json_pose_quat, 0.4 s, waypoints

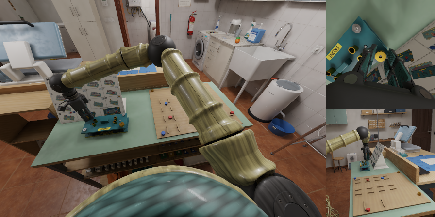R 691 269 87, 0 -1 -100, 92 39 -1, 31. Base. Head -19 46. Camera 127 -27 597, 66 -23 -71, -33 -94 0
{"arm": {"position": [0.691, 0.269, 0.087], "rotation": [0.000, 0.554, 0.833, -0.004], "gripper": 0.031}, "base": [0.000, 0.000, 0.000], "head": [-0.337, 0.796]}

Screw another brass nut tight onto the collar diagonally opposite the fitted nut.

{"arm": {"position": [0.691, 0.269, 0.086], "rotation": [0.000, 0.159, 0.987, -0.003]}}
